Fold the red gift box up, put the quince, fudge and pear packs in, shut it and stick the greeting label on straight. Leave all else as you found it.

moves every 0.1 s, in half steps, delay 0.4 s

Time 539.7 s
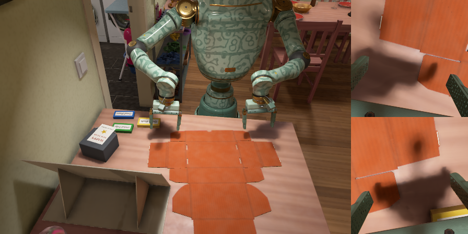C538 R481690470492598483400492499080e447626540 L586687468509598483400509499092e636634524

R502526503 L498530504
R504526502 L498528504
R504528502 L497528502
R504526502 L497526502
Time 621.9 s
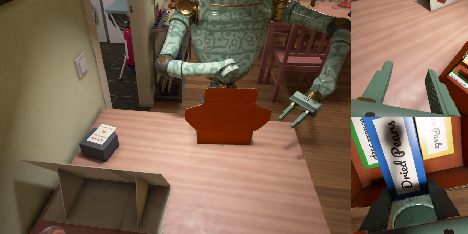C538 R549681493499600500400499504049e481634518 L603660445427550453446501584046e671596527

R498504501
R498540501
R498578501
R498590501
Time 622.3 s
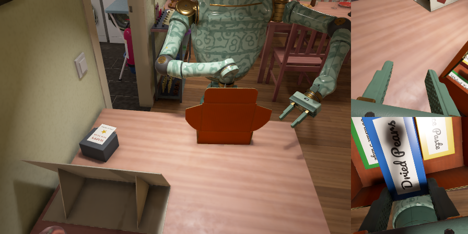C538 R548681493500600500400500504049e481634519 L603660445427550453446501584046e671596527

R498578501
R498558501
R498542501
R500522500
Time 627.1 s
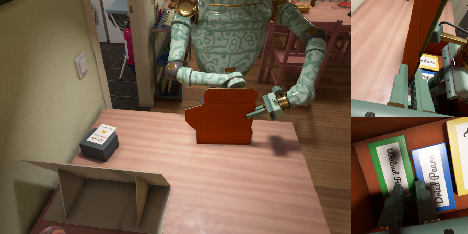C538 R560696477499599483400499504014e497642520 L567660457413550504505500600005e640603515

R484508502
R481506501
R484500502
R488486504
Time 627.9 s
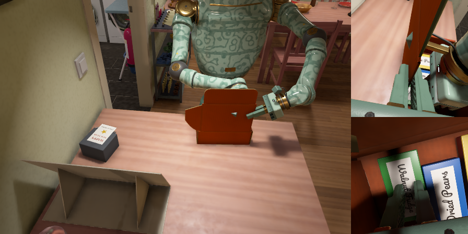C538 R559698475499598483400500504014e496642520 L567660457413550504505500600005e641603515

R442434515494486499500
R431456510490476497500
R423472506488470497500
R421480503488468497500
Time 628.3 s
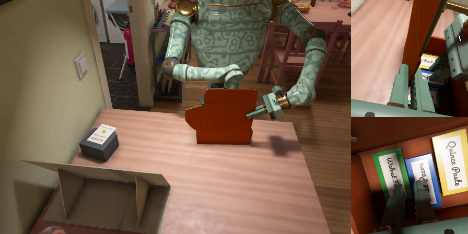C538 R550680478500598481400501502002e485636519 L567660457413550504505500600005e641603515

R421486503488466497500
R421486503485466496500
R421484503484466494500e419488568
R422484504485466496500e421482572
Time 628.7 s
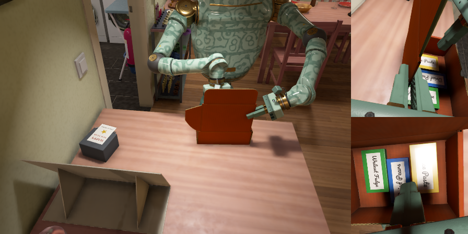C538 R535673480507596474402503483000e467633525 L567660457413550504505500600005e641603515

R420484506486464495500e427470573
R422484504486464495500
R424482500485466496500
R430484496485466496500
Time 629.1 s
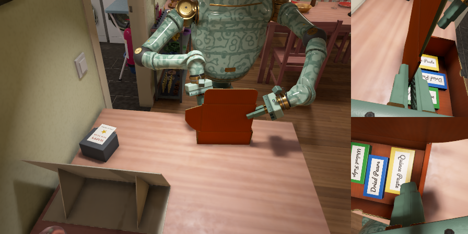C538 R519670480518593467409503459000e450631539 L567660457413550504505500600005e641603515

R444486484485466493500
R461486469486466488500
R478486452488466487500
R490488441488468487500
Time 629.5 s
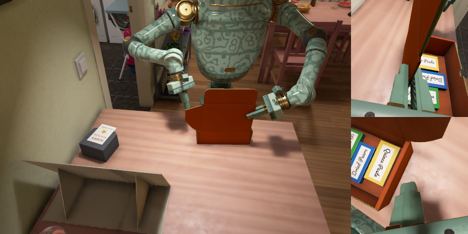C538 R503667480530588464422501437000e437621554 L567660457413550504505500600005e641603515

R494490437487468485500
R494490437488468484500
R493490439488468484500
R495490445488470487500
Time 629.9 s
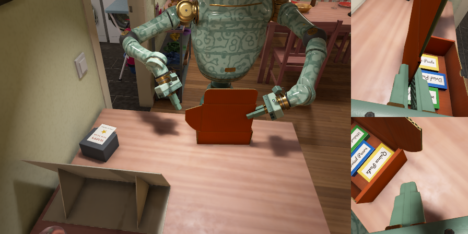C538 R497665471547581466439502421000e437621554 L567660457413550504505500600005e641603515

R497494465491482491500
hold
R500500500
hold
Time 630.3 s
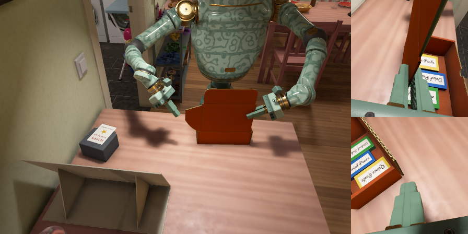C538 R496663458564572472459501409000e445627544 L567660457413550504505500600005e641603515

R507500500
R544500496500498500500
R575500495500496500500
R563498516
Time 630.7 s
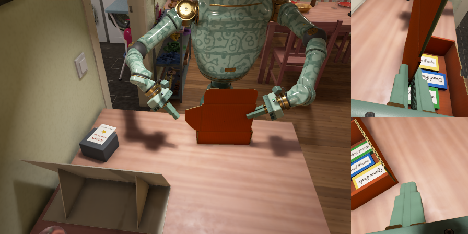C538 R496662457565571473462500408000e446628543 L567660457413550504505500600005e641603515

R528498542
R517498562
R522498565
R538500559
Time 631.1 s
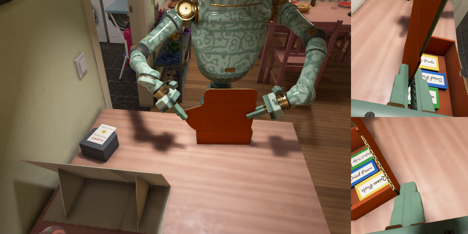C538 R506662457566571474463500407000e449630540 L567660457413550504504500600005e641602515

R552500549
R557500531
R554500517 L497500500498496501500
R535506514 L498502511486494501500
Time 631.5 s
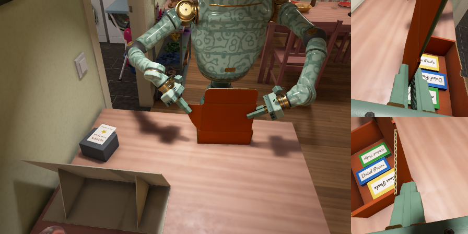C538 R511662469566571473463499407000e443628549 L567660457414550505506500600005e641603515

R514512519 L496504522471494501500
R502518523 L498506531462494502500
R501520522 L499508533462498502500
R500520517 L499510530461498504500
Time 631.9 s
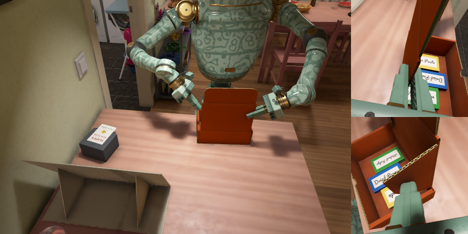C538 R521663473566571474463500407000e444630548 L567660458413550502505504600006e643602516

R502520516 L499512530462500502500
R502520516 L501514532461500501500
R498520514 L501516532462500502500
R482522513 L499518530462502502500
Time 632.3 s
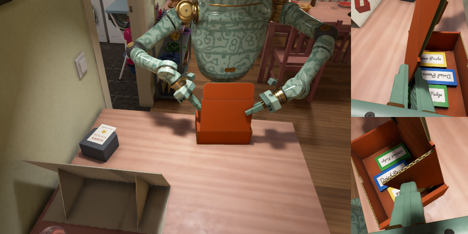C538 R521667478566571474463500407000e443631551 L567661464413547487503531595006e656602520

R468520511 L500518527467502502500
R473512507 L498512518478500501500
hold
hold
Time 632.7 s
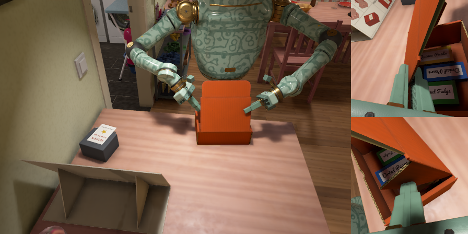C538 R520671481566571474463500407000e442631554 L567664470413541474502557582006e665611526

hold
R493460510500498500500
R488420521500496500500
R483398524
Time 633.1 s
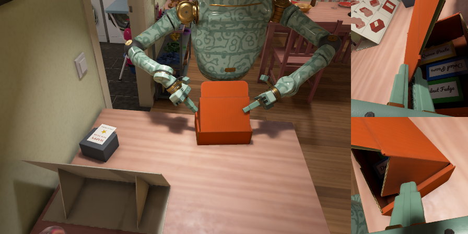C538 R517673482566570474463500407000e440630556 L567666472413538470502565576005e667615528

R488400524500496500500
R501410519500496500500
R522428514500496500500
R555452505
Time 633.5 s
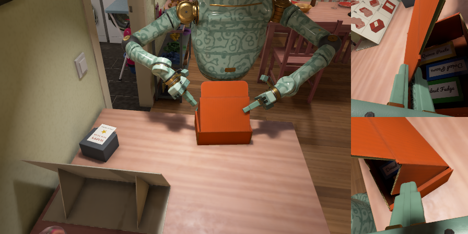C538 R515660485566571475464500407000e436622558 L567666472413538470502564576005e667615528

R582472498
R597484492
R602486491
R603486490
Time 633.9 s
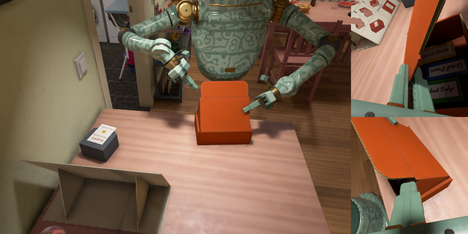C538 R519645488566571476466500406000e436617555 L567666472413538470502565576005e667615528

R602488491
R600490492502500499500
R593494499e574524445
R565516525
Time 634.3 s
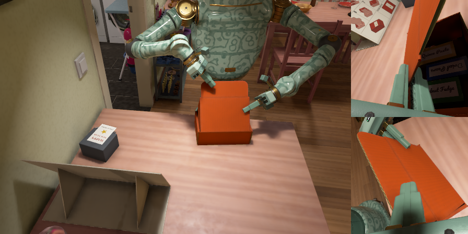C538 R540642486566571476467499406000e448626539 L567666472413538470502565576005e667615528

R531542547
R510558555
R505560545
R508566531
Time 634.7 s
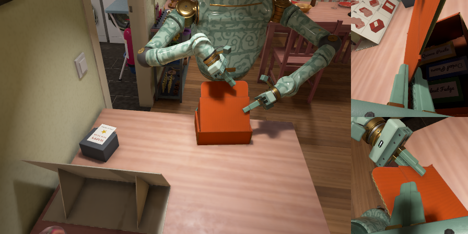C538 R558642486566571477467500406000e461631528 L567666472412538470502564576005e667615528

R508568519
R504560495
R499550478
R494540467
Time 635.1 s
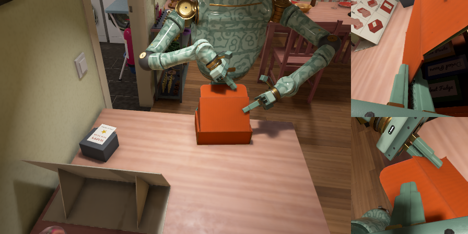C538 R560653495567570476466500406000e460638535 L567666473412538471503565576005e667615528

R488536469501500502500 L499496498500498503500
R486540488 L499502508488500504500
R487544509 L498512518472500503500
R490546520 L500518524464500501500
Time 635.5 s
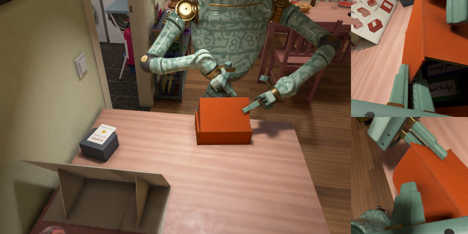C538 R560663492567570476467500406000e461642537 L567667472413539470503565576005e667615528

R491544519 L499520523464502501500
R491544514 L500520520464502501500
R493544510 L500520517467502502500
R493542507 L500520517467502502500
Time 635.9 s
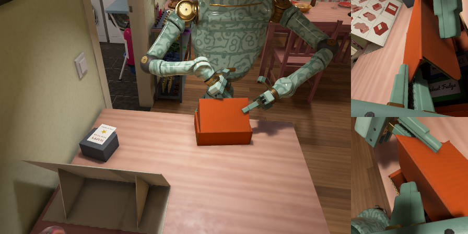C538 R559670493567570477467500406000e460644541 L567669474413533463502577563005e669624533

R494538505 L501520514468502501500
R496526501 L503512510478502501500
L502504506
R496504495
